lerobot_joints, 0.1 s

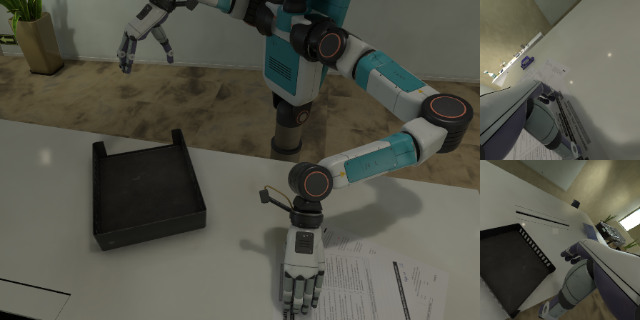R joints 112 23 -81 102 -104 95 -103, 503 12 299, 0 0 -100, 100 0 0, 93, tips 15 -10 122, 21 103 119, 4 105 123, -13 105 119, -28 101 98. L joints 30 87 -39 103 49 -68 75, 453 554 23, -1 -1 -100, -64 -77 1, 93, tips 15 10 122, 21 -103 119, 4 -105 123, -13 -106 119, -28 -102 98. Torso joints 497. Camera 770 831 703, -42 -63 -65, -84 54 1
{"right_j1.pos": 112.2, "right_j2.pos": 23.5, "right_j3.pos": -81.3, "right_j4.pos": 102.3, "right_j5.pos": -104.0, "right_j6.pos": 95.1, "right_j7.pos": -102.9, "right_grip.pos": 100, "right_thumb_x.pos": 14.8, "right_thumb_y.pos": -9.7, "right_thumb_z.pos": 122.0, "right_index_x.pos": 21.3, "right_index_y.pos": 103.4, "right_index_z.pos": 119.1, "right_middle_x.pos": 3.9, "right_middle_y.pos": 105.1, "right_middle_z.pos": 122.9, "right_ring_x.pos": -12.6, "right_ring_y.pos": 105.4, "right_ring_z.pos": 119.5, "right_little_x.pos": -28.4, "right_little_y.pos": 101.5, "right_little_z.pos": 98.4, "left_j1.pos": 29.9, "left_j2.pos": 86.7, "left_j3.pos": -39.0, "left_j4.pos": 103.1, "left_j5.pos": 49.3, "left_j6.pos": -68.1, "left_j7.pos": 75.4, "left_grip.pos": 100, "left_thumb_x.pos": 15.0, "left_thumb_y.pos": 9.7, "left_thumb_z.pos": 122.0, "left_index_x.pos": 21.3, "left_index_y.pos": -103.4, "left_index_z.pos": 119.1, "left_middle_x.pos": 4.0, "left_middle_y.pos": -104.9, "left_middle_z.pos": 122.9, "left_ring_x.pos": -12.6, "left_ring_y.pos": -105.6, "left_ring_z.pos": 119.4, "left_little_x.pos": -28.4, "left_little_y.pos": -101.5, "left_little_z.pos": 98.4, "t1.pos": 496.9}

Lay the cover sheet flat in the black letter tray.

{"right_j1.pos": 112.2, "right_j2.pos": 23.5, "right_j3.pos": -81.3, "right_j4.pos": 102.3, "right_j5.pos": -104.0, "right_j6.pos": 95.1, "right_j7.pos": -102.9, "right_grip.pos": 100, "right_thumb_x.pos": 14.8, "right_thumb_y.pos": -9.7, "right_thumb_z.pos": 122.0, "right_index_x.pos": 21.3, "right_index_y.pos": 103.4, "right_index_z.pos": 119.1, "right_middle_x.pos": 3.9, "right_middle_y.pos": 105.1, "right_middle_z.pos": 122.9, "right_ring_x.pos": -12.6, "right_ring_y.pos": 105.3, "right_ring_z.pos": 119.5, "right_little_x.pos": -28.4, "right_little_y.pos": 101.5, "right_little_z.pos": 98.4, "left_j1.pos": 29.7, "left_j2.pos": 86.5, "left_j3.pos": -39.1, "left_j4.pos": 102.9, "left_j5.pos": 49.0, "left_j6.pos": -67.9, "left_j7.pos": 75.5, "left_grip.pos": 100, "left_thumb_x.pos": 15.0, "left_thumb_y.pos": 9.7, "left_thumb_z.pos": 122.0, "left_index_x.pos": 21.3, "left_index_y.pos": -103.4, "left_index_z.pos": 119.1, "left_middle_x.pos": 4.0, "left_middle_y.pos": -104.9, "left_middle_z.pos": 122.9, "left_ring_x.pos": -12.6, "left_ring_y.pos": -105.6, "left_ring_z.pos": 119.4, "left_little_x.pos": -28.4, "left_little_y.pos": -101.5, "left_little_z.pos": 98.4, "t1.pos": 496.9}
